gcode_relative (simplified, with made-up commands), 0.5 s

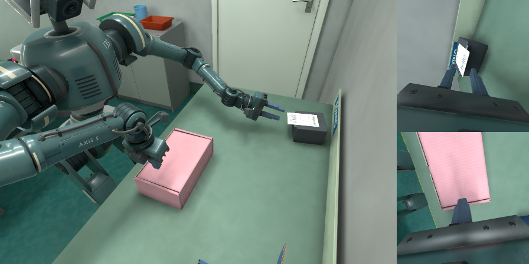R 368 -120 157, 1 20 -98, 100 0 1, 0. L 647 340 94, 94 19 -28, -28 -5 -96, 35. Base. Camera 700 -461 676, -35 66 -66, 90 42 -6

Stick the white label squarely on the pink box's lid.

T2 G91 G1 X28.9 Y5.9 Z-7.2 A0.1 B-1.0 C-0.1 S0.2
